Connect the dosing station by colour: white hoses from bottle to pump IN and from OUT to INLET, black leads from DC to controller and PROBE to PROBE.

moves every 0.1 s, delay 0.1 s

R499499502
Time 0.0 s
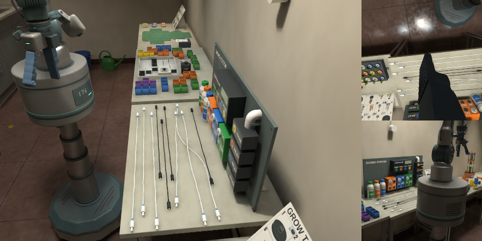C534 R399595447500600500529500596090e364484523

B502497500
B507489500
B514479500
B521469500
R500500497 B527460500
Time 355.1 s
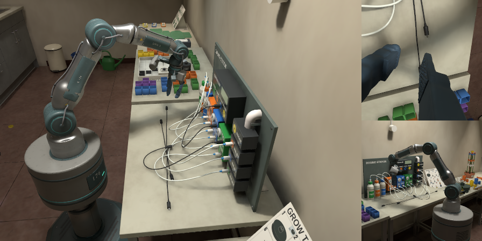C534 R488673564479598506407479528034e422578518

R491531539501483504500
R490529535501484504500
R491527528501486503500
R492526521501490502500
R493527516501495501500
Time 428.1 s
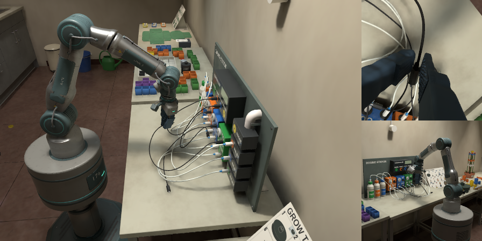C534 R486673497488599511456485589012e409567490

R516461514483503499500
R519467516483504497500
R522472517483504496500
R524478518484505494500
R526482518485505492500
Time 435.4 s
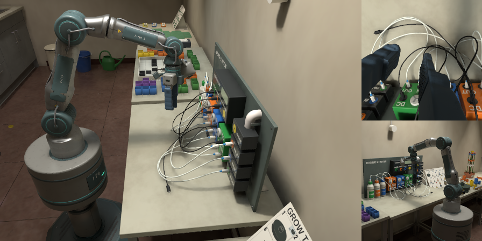C534 R494652493499599484535515593034e403565493

R489516464509515496500
R492517465508516496500
R494517466507516495500
R496518466507515495500
R498518467506515495500
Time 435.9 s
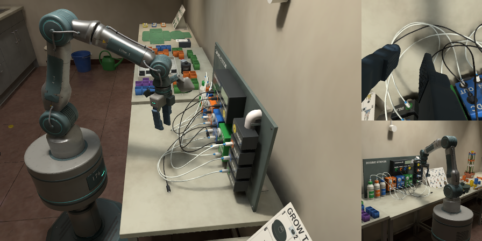C534 R488662474506600501561496579034e396563486

R500519468506516495500
R501519469505517495500
R501518469505517495500
R500517469504517495500
R500518470503517496500
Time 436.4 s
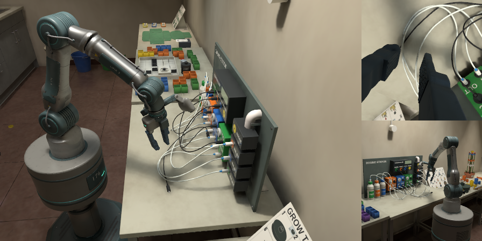C534 R488673456517598509581481556034e398564479

R501520472503517496500
R502521476503516496500
R502522480502515496500
R503524485501510497500
R503526488500505498500
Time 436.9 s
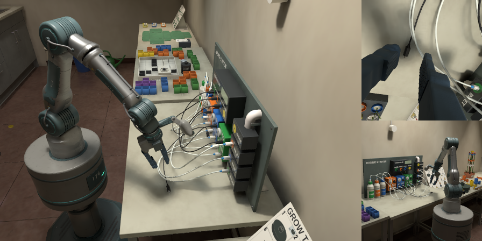C534 R489684442528596508592471527034e403566473

R504529491
R505531494
R504528498
R503522501
R501511501
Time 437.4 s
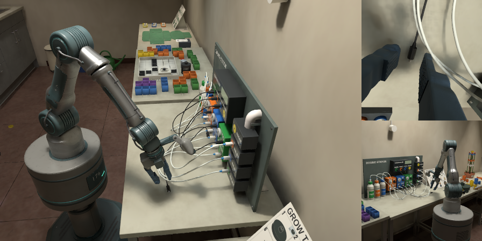C534 R491701437529595507593470523034e413572466

R500502501500501500500
hold
hold
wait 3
R500499501
hold
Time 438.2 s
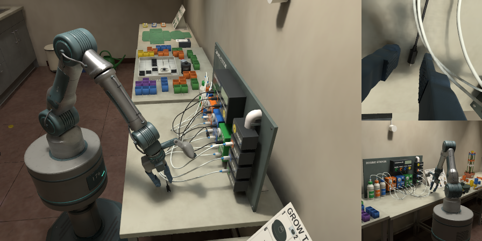C534 R492704437529595507593470522034e415573465

hold
hold
R500504496500500500484
R502510492
R503514489
